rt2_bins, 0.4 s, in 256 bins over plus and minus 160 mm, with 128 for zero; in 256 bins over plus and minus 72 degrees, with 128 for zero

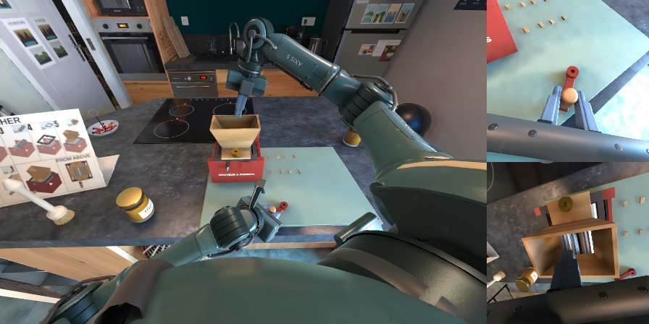R 545 -255 241, 12 23 -97, -44 -86 -26, 0. L 277 -228 48, 20 -71 -67, -96 -28 0, 22. Base. Head -28 44. Camera 102 -38 493, 63 -34 -70, -47 -88 0

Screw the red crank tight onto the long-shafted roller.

0 129 129 124 128 128 128 254 129 129 132 129 126 127 231 128 128 128 128 128
